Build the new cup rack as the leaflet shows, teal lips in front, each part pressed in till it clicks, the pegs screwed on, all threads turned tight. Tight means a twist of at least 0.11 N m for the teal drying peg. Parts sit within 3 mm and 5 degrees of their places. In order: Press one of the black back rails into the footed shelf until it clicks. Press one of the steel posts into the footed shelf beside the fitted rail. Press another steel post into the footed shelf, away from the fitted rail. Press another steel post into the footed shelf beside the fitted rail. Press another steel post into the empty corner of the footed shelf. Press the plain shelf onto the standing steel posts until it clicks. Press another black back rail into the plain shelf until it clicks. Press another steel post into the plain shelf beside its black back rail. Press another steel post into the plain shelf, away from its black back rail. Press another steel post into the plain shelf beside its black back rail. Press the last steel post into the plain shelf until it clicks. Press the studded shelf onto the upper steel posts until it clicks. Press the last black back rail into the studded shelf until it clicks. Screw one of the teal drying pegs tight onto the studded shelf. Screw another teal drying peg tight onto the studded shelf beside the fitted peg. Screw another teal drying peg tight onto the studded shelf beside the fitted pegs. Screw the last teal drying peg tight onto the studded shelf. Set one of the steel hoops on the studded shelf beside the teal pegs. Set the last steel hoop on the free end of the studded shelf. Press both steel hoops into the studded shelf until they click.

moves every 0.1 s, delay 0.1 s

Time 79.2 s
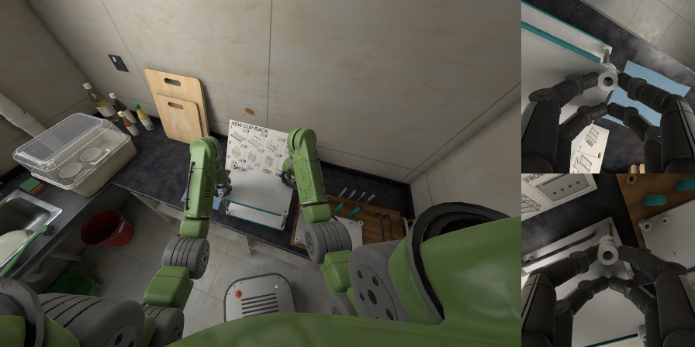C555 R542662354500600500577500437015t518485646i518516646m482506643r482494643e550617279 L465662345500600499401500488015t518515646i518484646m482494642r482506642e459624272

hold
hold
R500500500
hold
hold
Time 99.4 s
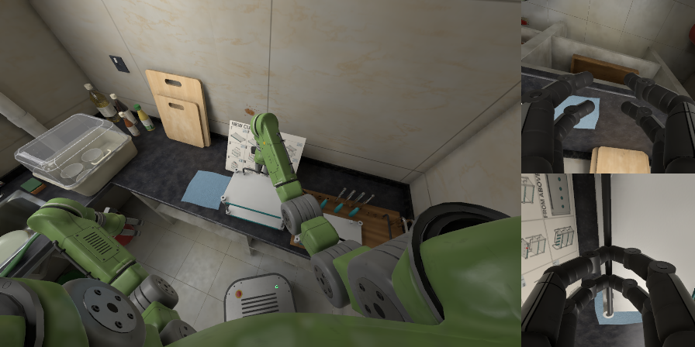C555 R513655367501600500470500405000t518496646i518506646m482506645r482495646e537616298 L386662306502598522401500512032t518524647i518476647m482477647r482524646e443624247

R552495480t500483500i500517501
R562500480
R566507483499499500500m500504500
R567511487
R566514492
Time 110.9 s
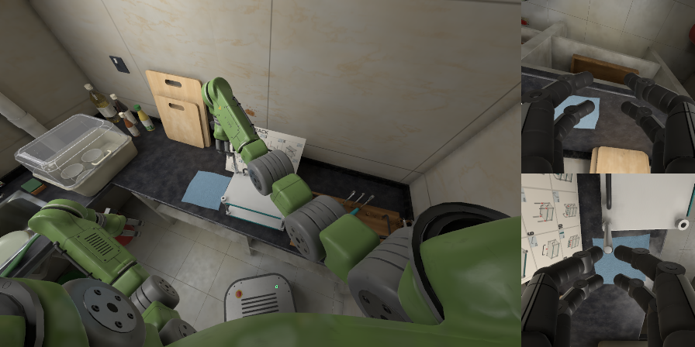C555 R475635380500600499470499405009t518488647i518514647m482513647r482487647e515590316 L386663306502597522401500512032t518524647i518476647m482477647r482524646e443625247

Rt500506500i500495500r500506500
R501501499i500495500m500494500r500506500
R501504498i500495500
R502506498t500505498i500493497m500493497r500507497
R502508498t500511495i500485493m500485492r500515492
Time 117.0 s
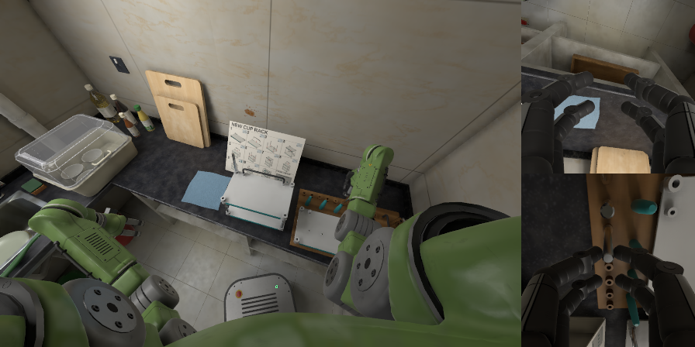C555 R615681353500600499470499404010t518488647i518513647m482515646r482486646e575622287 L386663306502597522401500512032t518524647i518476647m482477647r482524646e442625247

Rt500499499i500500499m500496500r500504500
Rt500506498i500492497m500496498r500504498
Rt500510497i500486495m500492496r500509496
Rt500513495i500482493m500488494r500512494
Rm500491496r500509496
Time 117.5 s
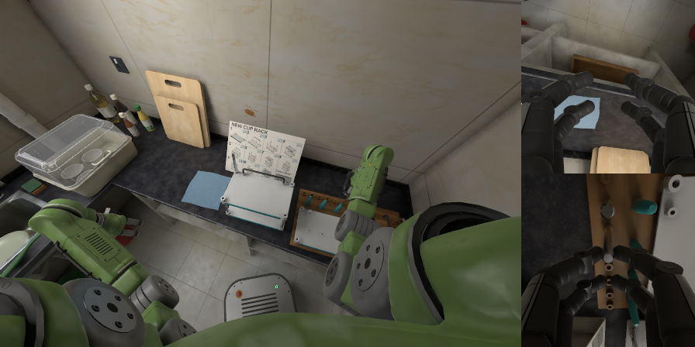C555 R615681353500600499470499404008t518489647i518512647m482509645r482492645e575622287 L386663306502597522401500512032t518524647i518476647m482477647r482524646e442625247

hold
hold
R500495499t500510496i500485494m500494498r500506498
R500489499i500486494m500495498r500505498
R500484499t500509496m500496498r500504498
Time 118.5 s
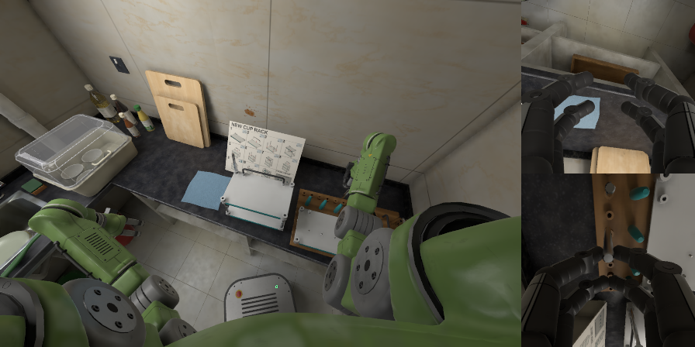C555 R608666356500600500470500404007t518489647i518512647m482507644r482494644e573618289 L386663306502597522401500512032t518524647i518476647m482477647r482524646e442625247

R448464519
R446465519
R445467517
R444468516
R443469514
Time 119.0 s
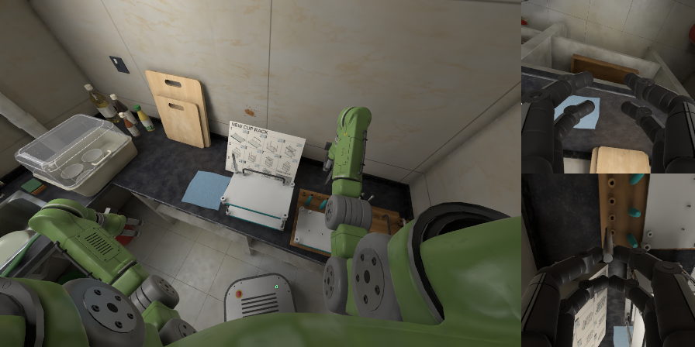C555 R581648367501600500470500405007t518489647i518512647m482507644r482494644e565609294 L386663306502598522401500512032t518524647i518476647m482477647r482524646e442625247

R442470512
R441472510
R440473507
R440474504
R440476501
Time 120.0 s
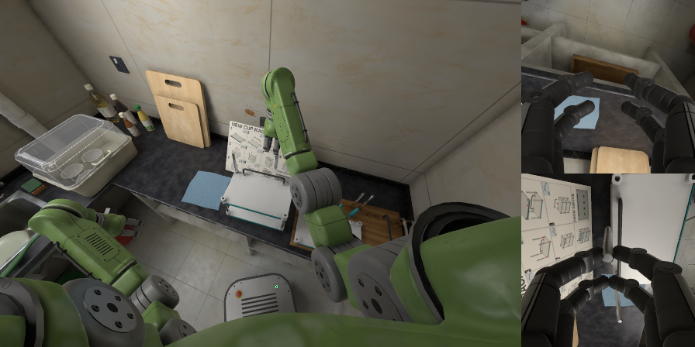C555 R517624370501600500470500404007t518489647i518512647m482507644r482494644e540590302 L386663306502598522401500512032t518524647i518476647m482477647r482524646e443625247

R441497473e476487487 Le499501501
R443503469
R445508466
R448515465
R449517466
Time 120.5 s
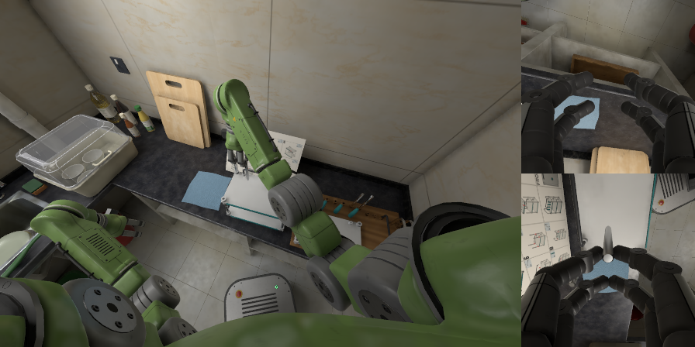C555 R487626356501600500470500404007t518489647i518512647m482507644r482494644e527588295 L386664306502597522401500512032t518524647i518476647m482477647r482524646e443626247

R452520468
R457520473
R467516480
R478511487
R490506494
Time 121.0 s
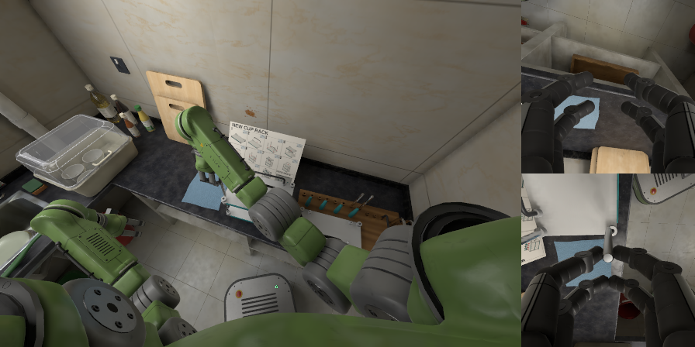C555 R464636343501600499470500405007t518489647i518512647m482507644r482494644e516597291 L386664306502597522401500512032t518524647i518476647m482477647r482524646e443626247

hold
hold
hold
hold
hold
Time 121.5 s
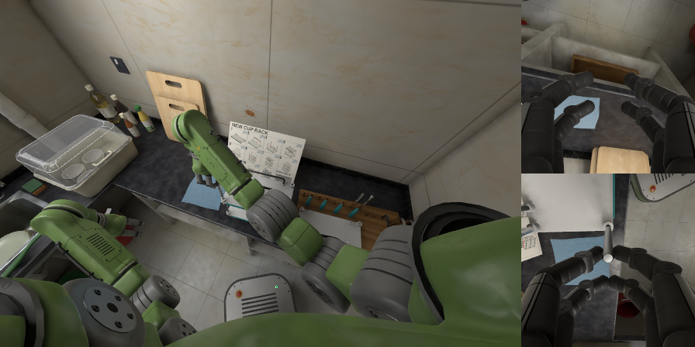C555 R462637342500600499470499404007t518489647i518512647m482507644r482494644e515598291 L386664306502597522401500512032t518524647i518476647m482477647r482524646e443626247

R502499499
hold
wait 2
R502501498
R501503498501500499500
R501504498
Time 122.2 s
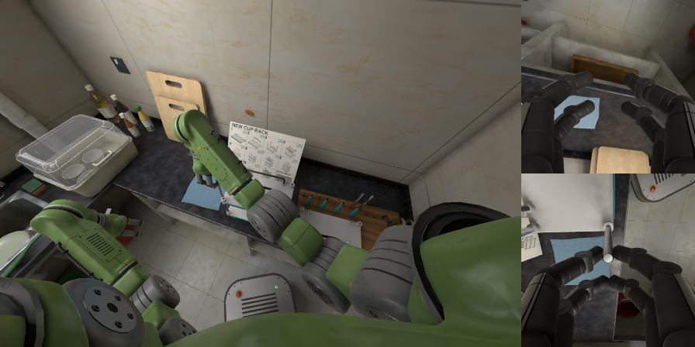C555 R463637342500600499470499404007t518489647i518512647m482507644r482494644e515598290 L386664306502597522401500512032t518524647i518476647m482477647r482524646e443626247

R501504499
R501506499
R501507499
R501507499
R501506499
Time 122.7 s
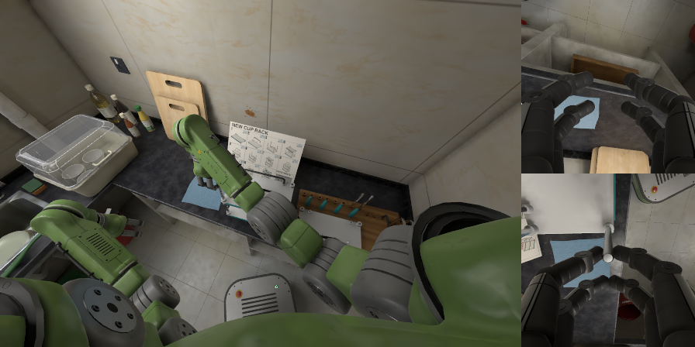C555 R463640342501600500470500404007t518489647i518512647m482507644r482494644e515601290 L386664306502597522401500512032t518524647i518476647m482477647r482524646e443626247

Re502497498
hold
hold
hold
R502500499t500504498i500494498m500499499r500501499
Rt500499500i500499500m500499500r500501500
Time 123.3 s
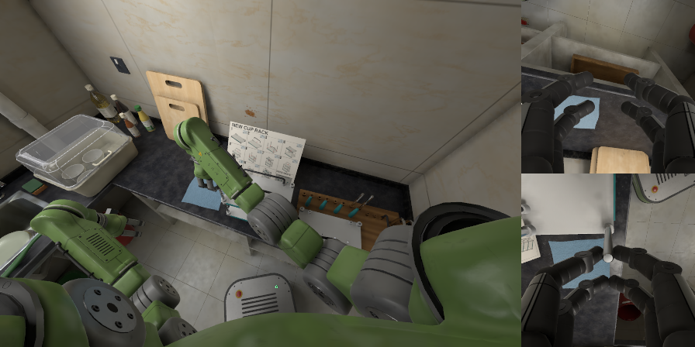C555 R463642342501600500470500404007t518489647i518512647m482507644r482494644e515601290 L386664306502597522401500512032t518524647i518476647m482477647r482524646e443626247

Ri500501500m500501500r500499500
Rt500499500i500502500m500502500r500498500
R501499499t500498500i500503500m500503500r500497500
Rt500497500i500503500m500503500r500497500
Rt500496500i500503500m500503501r500496501
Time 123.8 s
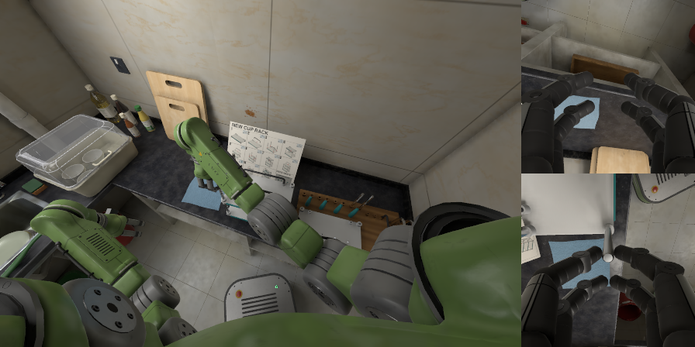C555 R463642342501600500470500404013t518486647i518515647m482509644r482491644e515601290 L386664306502597522401500512032t518524647i518476647m482477647r482524646e443626247

Rm500504501r500495501
Rm500505502r500494502
hold
R502495499m500504501
R502489499r500498501
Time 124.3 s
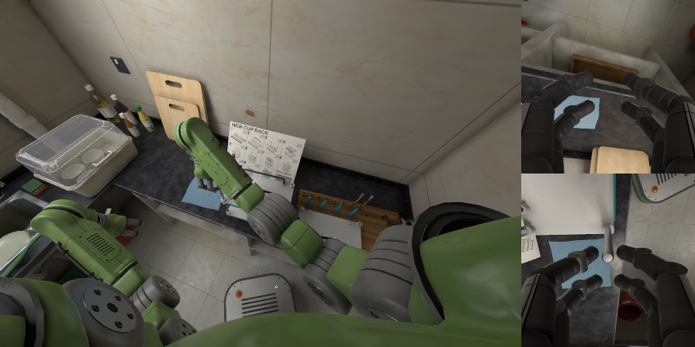C555 R463642342501600500470500404018t518483647i518517647m482515646r482485646e515601290 L386664306502597522401500512032t518524647i518476647m482477647r482524646e443626247

R502485499500500501500
R502486499r500499500
R502490499
Re499489501
R501498499
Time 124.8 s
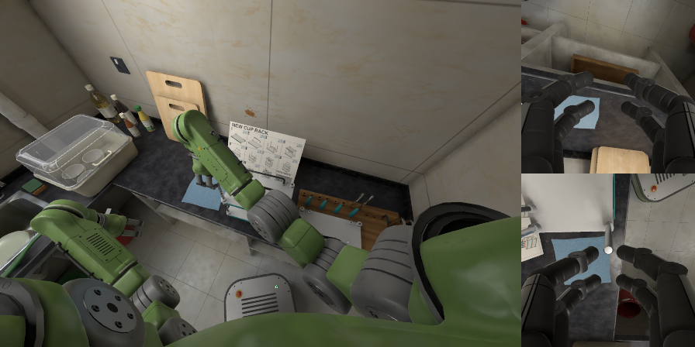C555 R463636342500600500470500404018t518483647i518517647m482517646r482484647e515598290 L386664306502597522401500512032t518524647i518476647m482477647r482524646e443626247

hold
hold
Rt500506499i500494499m500496500r500505500
hold
Rt500506499i500494499m500496500r500505500
Rt500505500i500495500m500496500r500505500
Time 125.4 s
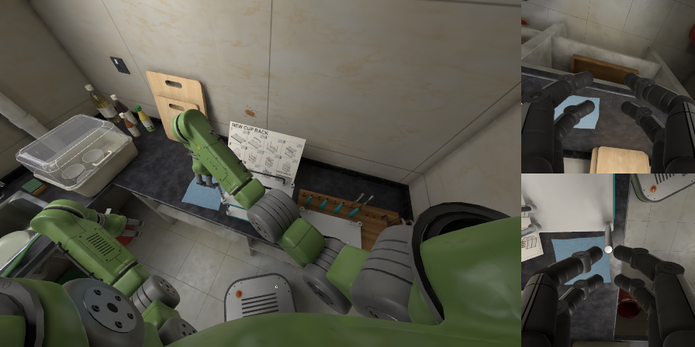C555 R463636342500600500470500404009t518488646i518513646m482514646r482487647e515597290 L386664306502597522401500512032t518524647i518476647m482477647r482524646e443626247

Ri500496500m500496500r500505500
Rt500504500i500496500m500496500r500505500
R502500499t500504500i500495500m500496500r500505500
R502503499t500504500m500496500r500504500
R502505499i500496500m500496500r500503500
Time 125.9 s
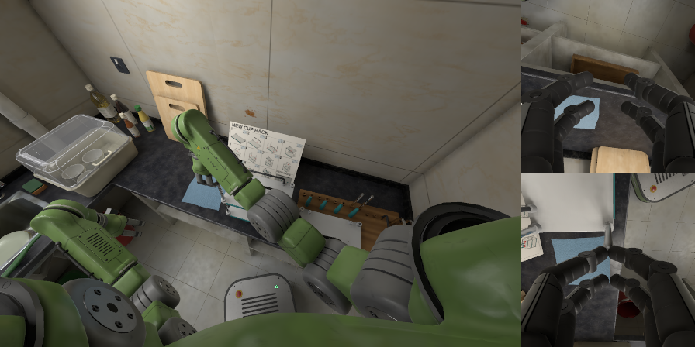C555 R463637342500600500470500404000t518493647i518507647m482509646r482493647e515597290 L386664306502597522401500512032t518524647i518476647m482477647r482524646e443626247

R501506499t500501499i500497499m500499499r500502499
R501508499t500507497i500489495m500491496r500511495
R501511499t500508496i500488494m500489495r500512494
R502513499t500509496i500487494m500488495r500512494
R502515499t500510496i500486494m500487494r500513494
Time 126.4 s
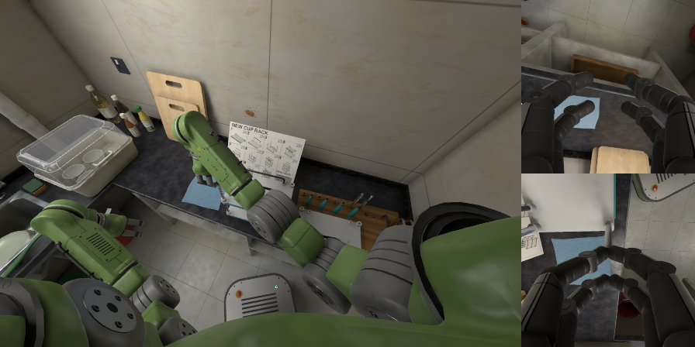C555 R462638343500600501470501405000t518494646i518507646m482507646r482496646e515598291 L386664306502597522401500512032t518524647i518476647m482477647r482524646e443626248

R503515499t500510496i500484493m500486494r500514493
R503515499t500511495i500483492m500485493r500515492
Ri500481491m500484492r500516491
Rt500512494i500480490m500483491r500518490
Rt500513494i500478490m500482490r500519490
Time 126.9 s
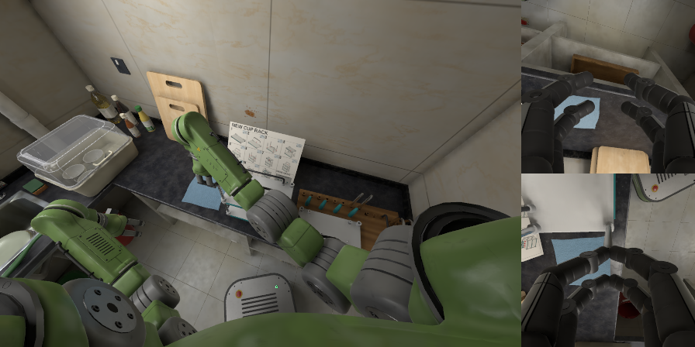C555 R462638343500600501470501405000t518495645i518508646m482507646r482496646e514598291 L386664307502597522401500512032t518524647i518476647m482477647r482524646e442626249

R503505500t500510496i500482492m500485492r500515492
R504489501t500498499i500495497m500498497r500501497
R513480508499497501500t500485501i500512500m500513500r500485500
R528481519500493501500t500480501i500518501m500518501r500479501
R543492527500490500500
R553501534500487500500r500489501
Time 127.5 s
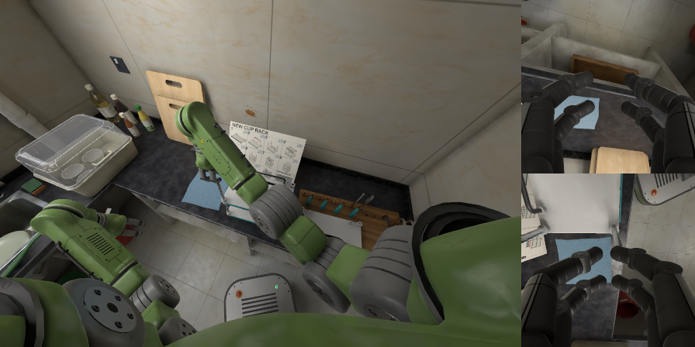C555 R468633346500600500475500403015t518483646i518514646m482515645r482486646e518593291 L386664306503598522401500512032t518524647i518476647m482477647r482524646e444626247

R558507538500485500500
R558512540500485500500
R557515540500485500500
R557517538500485500500
R556518535500485500500
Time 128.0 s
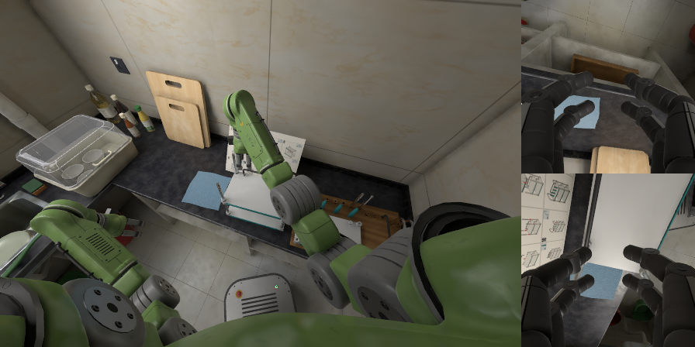C555 R496637365500600499500499400033t518475646i518524647m482524646r482475647e530593299 L386664306502597522401500512032t518524647i518476647m482477647r482524646e443626247

R554518532501485500500
R547515526501487500500
R535511519501491499500
R521506511501495499500
hold
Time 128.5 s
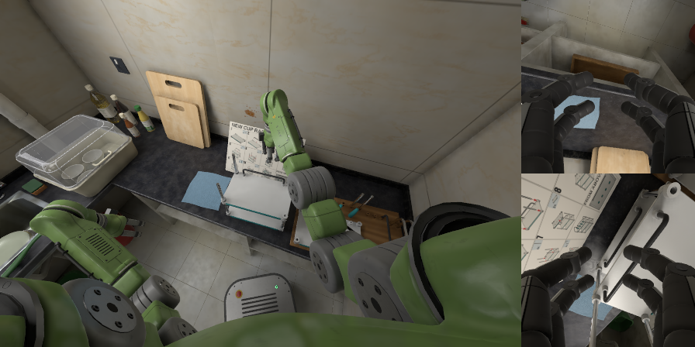C555 R521645380500600498524498403033t518475646i518524647m482525646r482475647e539594307 L386664306502597522401500512032t518524647i518476647m482477647r482524646e442626247

R501500499501499500500
hold
R500499498500500500500
R501499499 B497498497
B487492489
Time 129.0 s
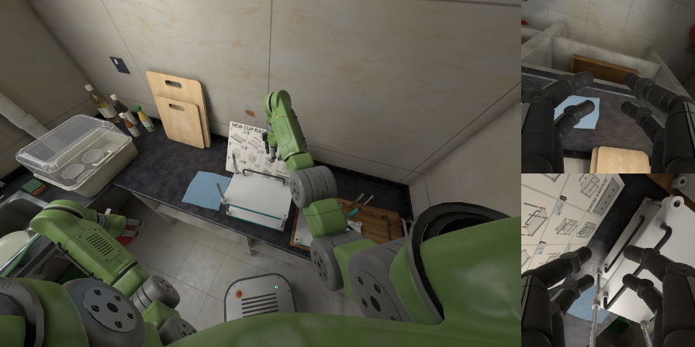C555 R523646382501600499526499403033t518475646i518524647m482525646r482475647e541595308 L386664306502597522401500512032t518524647i518476647m482477647r482524646e443626247

B473484477
B460478467
B452474460
L506495493501500501500 B450472459
B454474462
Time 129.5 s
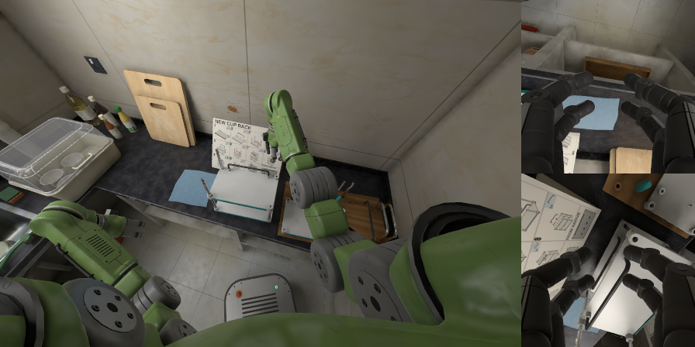C555 R525646380501600498526498403033t518475646i518524647m482525646r482475647e542594305 L387664304503598522401500512032t518524647i518476647m482477647r482524646e445626244

L497502502 B464480470
B478488480
hold
hold
hold
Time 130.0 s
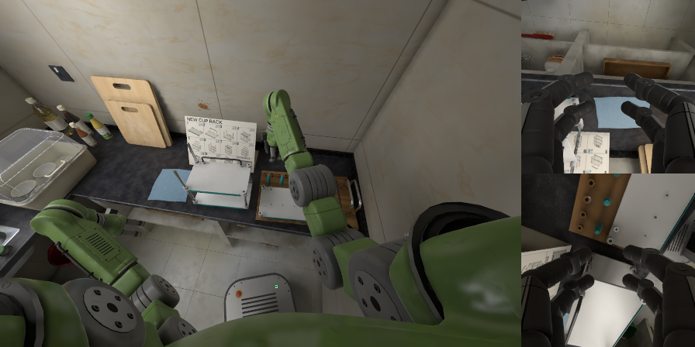C555 R522645383500600499526499403033t518475646i518525647m482525646r482475647e538595311 L384663307502597523401499512032t518524647i518476647m482477647r482524646e440627250

hold
hold
hold
hold
hold
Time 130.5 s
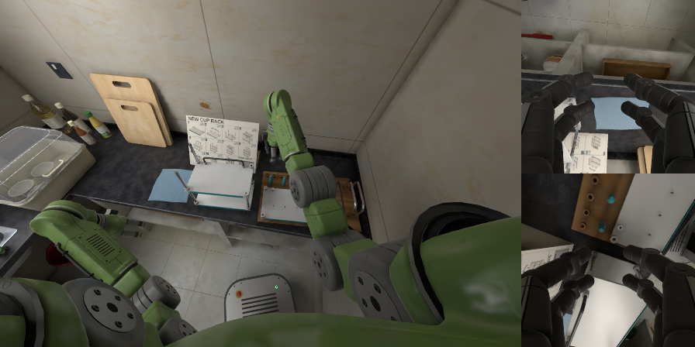C555 R523646381501600499526499403033t518475646i518525647m482525646r482475647e541594307 L386664305502597522401500512032t518524647i518476647m482477647r482524646e443626246

hold
hold
R511506503500502500500
R527512504500505500500
R542520507501508500500
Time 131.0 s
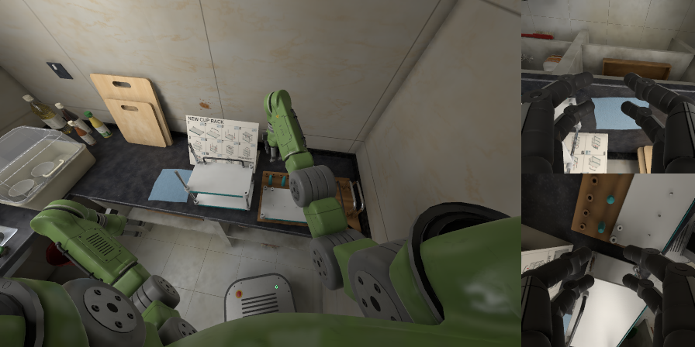C555 R525647382501600499525498403033t518475646i518525647m482525646r482475647e542595308 L386664306502597522401500512032t518524647i518476647m482477647r482524646e443626247

R550524510501510500500
R554528512501511500500
R554528513501512500500
R554528513501511500500
R553527512501511500500
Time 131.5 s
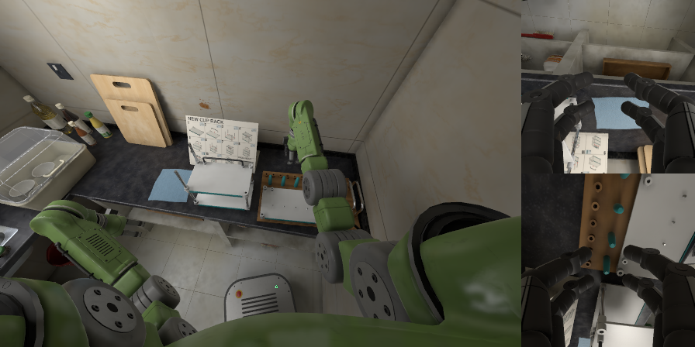C555 R549660388500600499507499400033t518475646i518525647m482525646r482475647e551601311 L386664306502597522401499512032t518524647i518476647m482477647r482524646e442626247

R550524511501510500500
R545521509501509500500
R534516507501507500500
R523511505501505499500
R511504502
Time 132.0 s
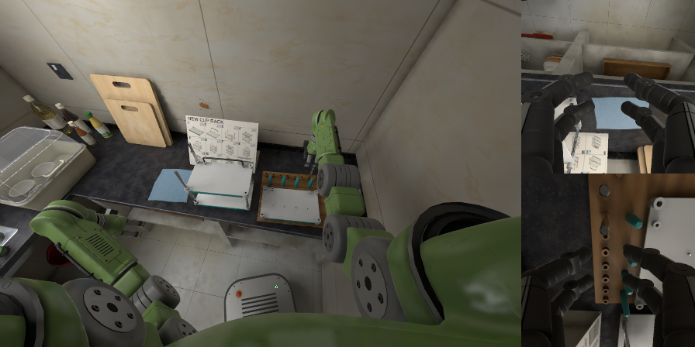C555 R573672393499600499490499400033t518475646i518525647m482525646r482475647e563602317 L386664306502597522401499512032t518524647i518476647m482477647r482524646e442626247

R503500500
hold
hold
hold
hold
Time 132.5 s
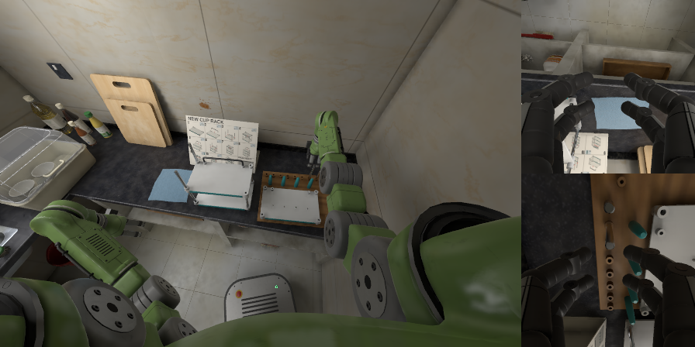C555 R576674394500600500489500401033t518475646i518525647m482525646r482475647e564602318 L386664306502597522401500512032t518524647i518476647m482477647r482524646e443626247

hold
hold
R499499498
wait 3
R502505498500501501500t500505500i500494500m500495500r500505500
R502511498
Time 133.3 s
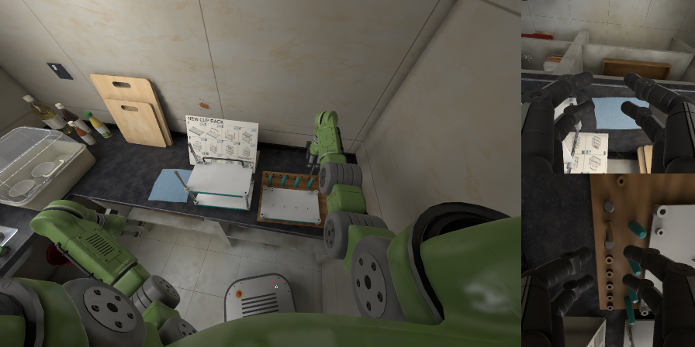C555 R575674394501600500489500401033t518475646i518525647m482525646r482475647e564602318 L386664306502597522401500512032t518524647i518476647m482477647r482524646e443626247

R502514498r500505500
R501513499t500505500i500494500m500495500r500505500
R500511498t500505500i500494500m500495500r500505500
R500509498i500494500r500505500
Rt500505500i500494500m500495500r500505500
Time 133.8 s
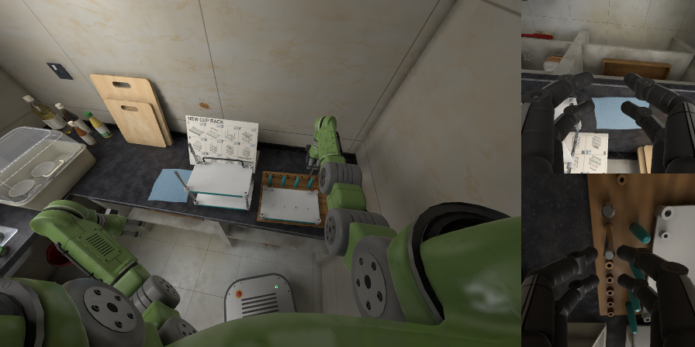C555 R576680394500600500488499401018t518483646i518516647m482518647r482482647e564603319 L386664306502597522401499512032t518524647i518476647m482477647r482524646e442626247

R500501499t500505500i500495500m500495500r500505500
Rm500495500r500505500
Rt500501500i500497499m500499500r500501500
Rt500504498i500491496m500495498r500506497
Rt500508496i500486493m500490495r500510495
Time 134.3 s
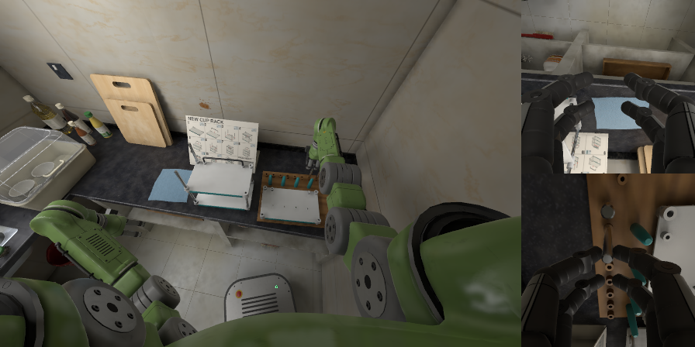C555 R576682394500600500488500401009t518487647i518512648m482512647r482488647e564604319 L386664306502597522401500512032t518524647i518476647m482477647r482524646e443626247

Rt500511495i500484493m500487494r500513494
hold
Rm500493497
R500494498t500506498i500490497m500498500r500502500
R500489498t500504499i500494498m500502501r500499501
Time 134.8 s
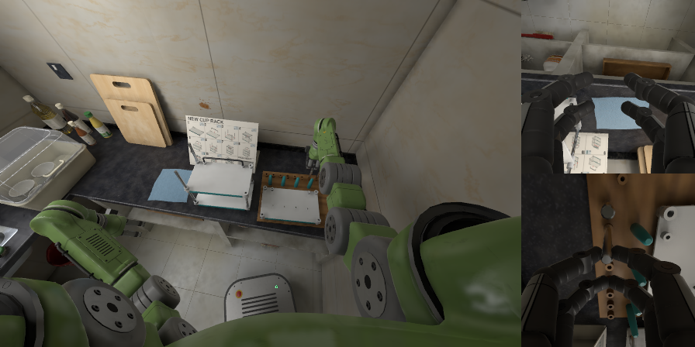C555 R576682394500600500488500401007t518488646i518511646m482506644r482494644e564604319 L386664306502597522401499512032t518524647i518476647m482477647r482524646e443626247

R500484499r500499501
R499482499i500494498r500499500
R489480498
R475480496
R459477495
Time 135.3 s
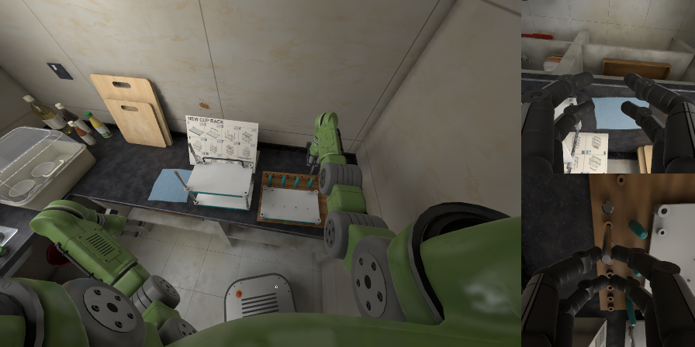C555 R574674394500600500488500401008t518487647i518511647m482508645r482493645e563603317 L386664306502597522401499512032t518524647i518476647m482477647r482524646e442626247

R447474494
R440473493t500505498i500492497m500498500r500502500
R439473493t500506497i500491496m500497499r500503499
R439473493t500507497i500490496m500496499r500504499
R440472494i500489496m500496498r500504498
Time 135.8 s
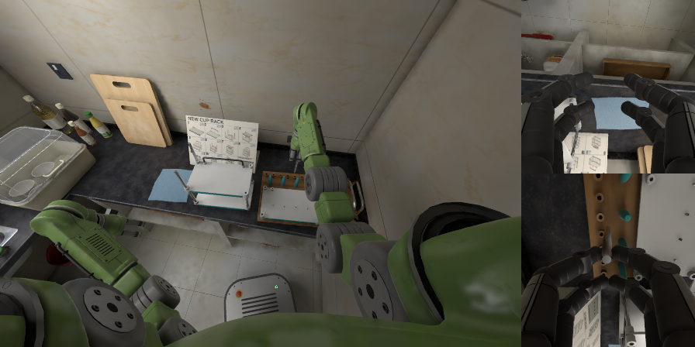C555 R548661392500600500488500401008t518487647i518511647m482508645r482493645e551602314 L386664306502597522401500512032t518524647i518476647m482477647r482524646e443626247

R441472494t500508497m500496498r500504498
R441471494t500505498i500492497m500499499r500501499
R441471494t500504499i500494498m500501501r500499501
R442472494
R445475494m500501500
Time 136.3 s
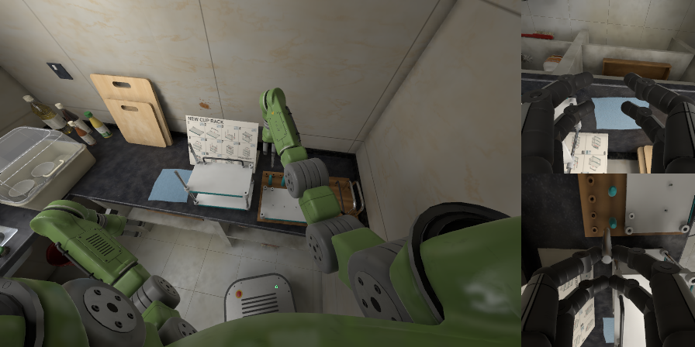C555 R516647389500600500488500401008t518487647i518511647m482507645r482493644e536595315 L386664306502597522401499512032t518524647i518476647m482477647r482524646e443626247

R450478494
R462483496
R475488497
R488494498
hold
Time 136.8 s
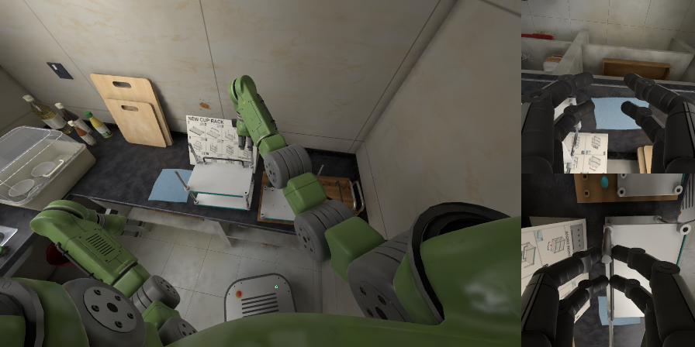C555 R493637388500600500488500401008t518487647i518511647m482508645r482493645e525586318 L386664306502597522401500512032t518524647i518476647m482477647r482524646e443626247

hold
hold
hold
hold
Re501494499
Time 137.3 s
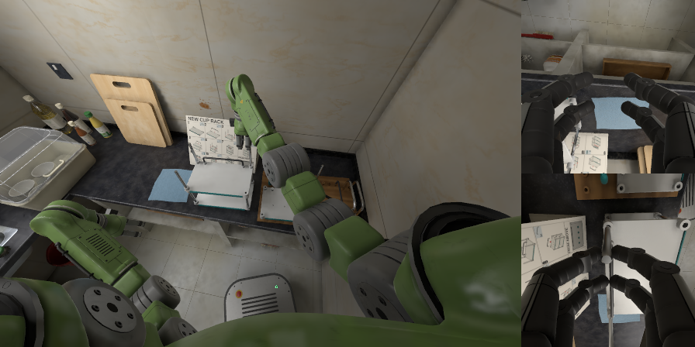C555 R492637388500600500488500401008t518487647i518511647m482508645r482493645e524585318 L386664306502597522401500512032t518524647i518476647m482477647r482524646e443626247

R502499498
hold
hold
hold
R502500498
